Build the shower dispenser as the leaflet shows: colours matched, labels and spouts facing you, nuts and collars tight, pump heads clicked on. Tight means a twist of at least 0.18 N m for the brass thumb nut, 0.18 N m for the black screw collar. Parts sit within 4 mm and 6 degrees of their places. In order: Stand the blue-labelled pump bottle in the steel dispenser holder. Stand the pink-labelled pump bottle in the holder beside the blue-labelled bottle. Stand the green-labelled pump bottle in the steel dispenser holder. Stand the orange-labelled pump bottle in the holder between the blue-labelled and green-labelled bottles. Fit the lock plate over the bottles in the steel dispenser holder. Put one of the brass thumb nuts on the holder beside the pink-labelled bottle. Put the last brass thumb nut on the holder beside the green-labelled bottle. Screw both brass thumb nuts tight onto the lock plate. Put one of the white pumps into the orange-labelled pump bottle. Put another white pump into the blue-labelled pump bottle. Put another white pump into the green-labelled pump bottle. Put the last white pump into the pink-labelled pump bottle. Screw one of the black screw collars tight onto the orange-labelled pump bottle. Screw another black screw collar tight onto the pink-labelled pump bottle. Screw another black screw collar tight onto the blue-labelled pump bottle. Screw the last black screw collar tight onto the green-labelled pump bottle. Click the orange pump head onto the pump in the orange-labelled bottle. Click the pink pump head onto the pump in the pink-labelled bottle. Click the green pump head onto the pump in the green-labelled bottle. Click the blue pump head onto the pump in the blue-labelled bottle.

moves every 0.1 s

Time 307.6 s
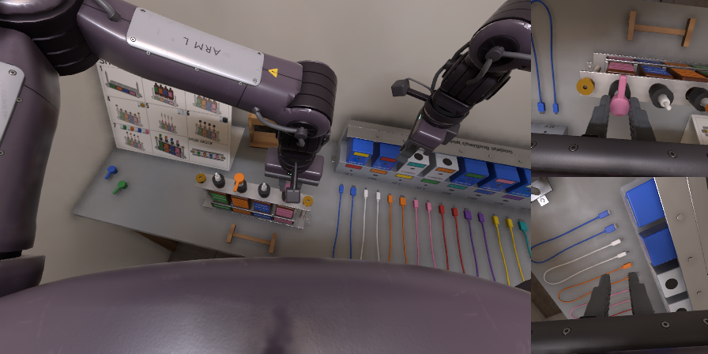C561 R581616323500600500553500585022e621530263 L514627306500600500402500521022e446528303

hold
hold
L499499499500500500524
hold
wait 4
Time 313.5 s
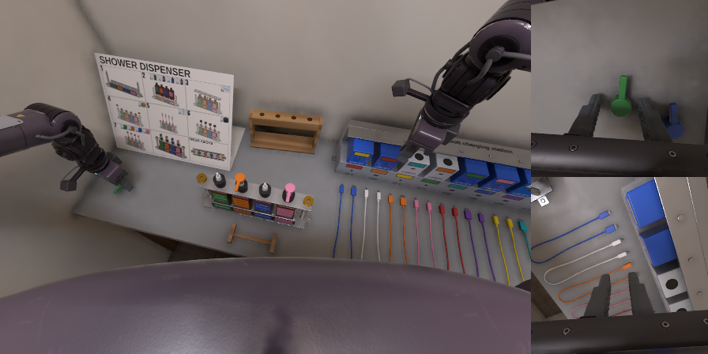C561 R582616323500600500553500585022e622530263 L385667329500600500411500546046e379553269

L500499499500500500460
L500498499500500500461
hold
hold
L501498499
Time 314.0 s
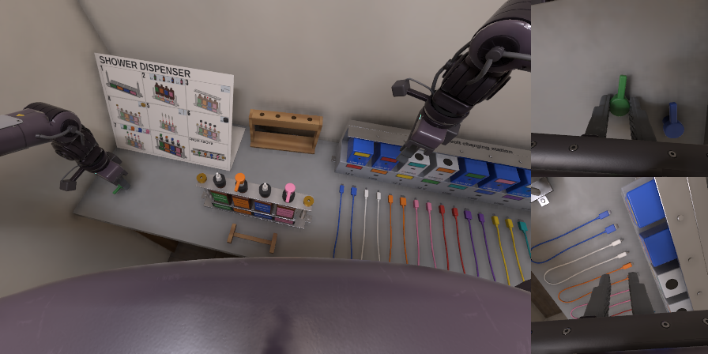C561 R582616323500600500553500585022e622530263 L385667329500600500411500546023e379553269

L503489499
L508479498500499500500
L521474496500498500500
L535473494500497500500
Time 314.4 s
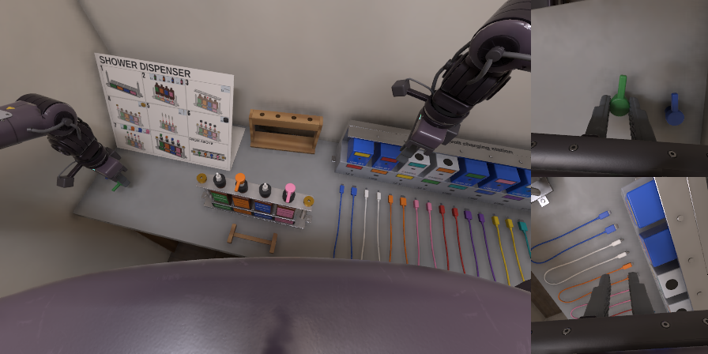C561 R582616323500600500553500585022e623530263 L390660328500600500410500544022e378550266

L542473492500496501500
L544475493500496500500
L545477493499496500500
L545477493499497500500
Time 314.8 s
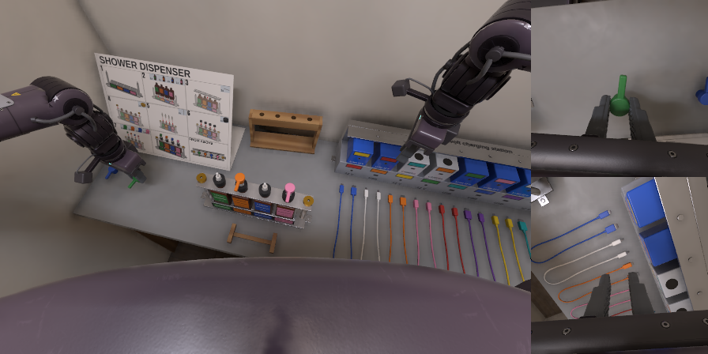C561 R582616323500600500553500585022e622530264 L409649325500600500408500539022e377548267

L544476492500497500500e509491514
L544476492500496500500
L544476492500496500500
L545477492500497499500e516488521
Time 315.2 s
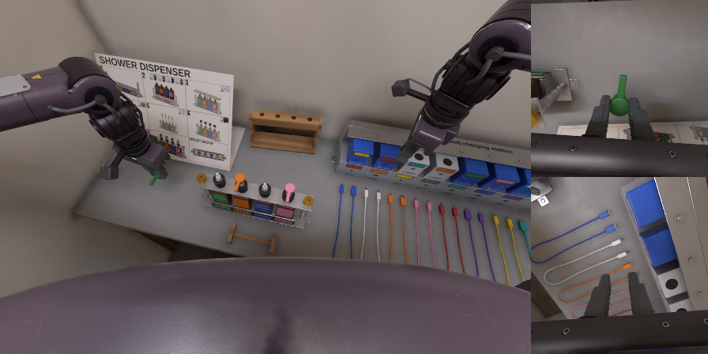C561 R582616323500600500553500585022e622530263 L429638322499600500406499534022e381544273

L545477493500497499500e521479524
L544477493500496500500e525474525
L544477492500496500500e529471524
L544477492500496500500e529476522
